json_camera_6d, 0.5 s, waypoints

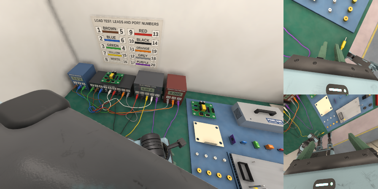R 339 -2 169, 0 68 73, 89 34 -32, 110. L 137 289 488, 50 56 66, 3 74 -67, 24. Base. Head 28 47. Camera 616, 0 -68 -73
{"right": {"position": [0.339, -0.002, 0.169], "rotation": [0.461, -0.650, 0.604, 0.887, 0.336, -0.316], "gripper": 0.110}, "left": {"position": [0.137, 0.289, 0.488], "rotation": [0.865, -0.355, -0.353, 0.034, 0.745, -0.666], "gripper": 0.024}, "base": [0.000, 0.000, 0.000], "head": [0.480, 0.822]}

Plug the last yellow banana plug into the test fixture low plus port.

{"right": {"position": [0.339, -0.002, 0.169], "rotation": [0.461, -0.651, 0.604, 0.887, 0.336, -0.316], "gripper": 0.110}, "left": {"position": [0.156, 0.334, 0.455], "rotation": [0.854, -0.234, -0.466, -0.160, 0.733, -0.661], "gripper": 0.024}, "base": [0.000, 0.000, 0.000], "head": [0.480, 0.822]}
